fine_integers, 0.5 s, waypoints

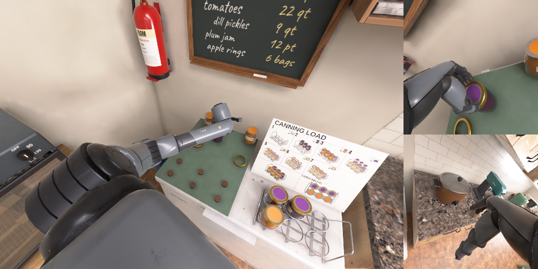R 423 -502 443, 2 -1 -100, 82 -57 3, 96, tips 17 -13 122, 29 106 123, 6 107 125, -18 107 121. L 640 366 120, 1 2 -100, -80 -60 -2, 49, tips 15 -13 123, 26 -79 125, 6 -78 123, -13 -40 67. Base. Camera 103 47 741, 51 43 -75, 65 -76 0
42342,-50202,44310,27692,14397,236,9600,1685,-1271,12193,2906,10596,12349,560,10700,12461,-1797,10679,12108,64008,36631,12013,-27935,13940,15,4909,1513,-1299,12343,2650,-7923,12454,560,-7792,12325,-1306,-3985,6697,0,0,0

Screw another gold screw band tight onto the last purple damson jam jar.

42288,-50174,44261,27689,14393,227,9600,1682,-1267,12195,2905,10593,12350,560,10697,12462,-1797,10676,12109,63785,36796,9634,-25843,17812,141,4989,1754,-1431,12424,2653,-7962,12463,560,-8270,12643,-1313,-4045,6682,8,2,-5
